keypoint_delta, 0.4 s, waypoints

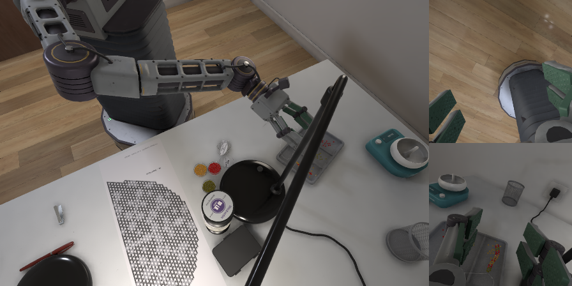R 219 549 348, 72 34 -60, -63 -2 -77, 62. L 6 459 955, 0 100 0, -29 0 -96, 112. Camera 691, -3 87 50, 100 4 0

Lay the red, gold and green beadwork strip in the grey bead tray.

R493481517502506502486505491 L500500500500500500500500500
